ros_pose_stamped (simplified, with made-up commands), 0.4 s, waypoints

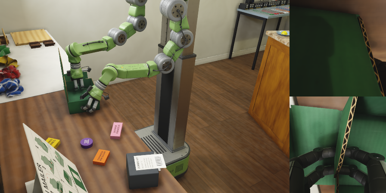R 528 -101 11, 0 0 -100, 6 100 0, 0, tips 19 -8 130, 18 4 130, -18 5 129, -18 -10 130. L 577 134 15, 67 -1 -74, 4 100 2, 7, tips 18 15 129, 18 -8 127, -18 -10 128, -18 12 128. Base. Camera 912 1332 800, -45 -74 -50, -87 50 3
right_pose: {position: {x: 0.5283, y: -0.1014, z: 0.0109}, orientation: {x: 0.030, y: 1.000, z: 0.000, w: 0.002}}
right_gripper: {position: 0.0000}
right_thumb: {thumb_x: 0.0188, thumb_y: -0.0083, thumb_z: 0.1297}
right_index: {index_x: 0.0184, index_y: 0.0045, index_z: 0.1300}
right_middle: {middle_x: -0.0184, middle_y: 0.0052, middle_z: 0.1288}
right_ring: {ring_x: -0.0184, ring_y: -0.0101, ring_z: 0.1297}
left_pose: {position: {x: 0.5772, y: 0.1337, z: 0.0149}, orientation: {x: 0.022, y: 0.934, z: 0.004, w: 0.358}}
left_gripper: {position: 0.0066}
left_thumb: {thumb_x: 0.0181, thumb_y: 0.0146, thumb_z: 0.1291}
left_index: {index_x: 0.0184, index_y: -0.0080, index_z: 0.1269}
left_middle: {middle_x: -0.0184, middle_y: -0.0103, middle_z: 0.1278}
left_ring: {ring_x: -0.0184, ring_y: 0.0122, ring_z: 0.1278}
base: {forward: 0.0000, left: 0.0000, turn_left: 0.000}

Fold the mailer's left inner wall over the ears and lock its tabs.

right_pose: {position: {x: 0.5295, y: -0.1011, z: 0.0095}, orientation: {x: 0.019, y: 1.000, z: -0.002, w: 0.001}}
right_thumb: {thumb_x: 0.0186, thumb_y: 0.0038, thumb_z: 0.1216}
right_index: {index_x: 0.0184, index_y: -0.0155, index_z: 0.1157}
right_middle: {middle_x: -0.0184, middle_y: -0.0160, middle_z: 0.1126}
right_ring: {ring_x: -0.0184, ring_y: 0.0136, ring_z: 0.1112}
left_pose: {position: {x: 0.5772, y: 0.1337, z: -0.0011}, orientation: {x: 0.026, y: 0.931, z: -0.010, w: 0.365}}
left_gripper: {position: 0.0121}
left_thumb: {thumb_x: 0.0181, thumb_y: 0.0178, thumb_z: 0.1294}
left_index: {index_x: 0.0184, index_y: -0.0111, index_z: 0.1271}
left_middle: {middle_x: -0.0184, middle_y: -0.0136, middle_z: 0.1278}
left_ring: {ring_x: -0.0184, ring_y: 0.0149, ring_z: 0.1281}
base: {forward: 0.0000, left: -0.0001, turn_left: -0.001}
